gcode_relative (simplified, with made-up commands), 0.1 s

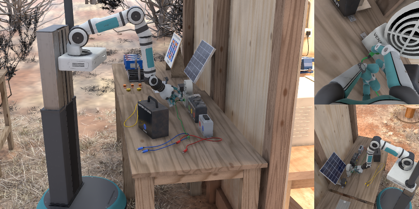R 622 221 45, 61 47 -64, 47 -86 -19, 46, tips 0 31 91, 32 -11 150, 20 28 148, -16 22 108, 17 4 108. Base. Camera 875 -2268 897, -14 93 -33, 99 15 -1

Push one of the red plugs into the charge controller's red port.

G91 G1 X-0.3 Y-0.2 Z1.3 A0.0 B0.0 C0.0 S44.4
M100 (index) -1.3 0.4 -0.8
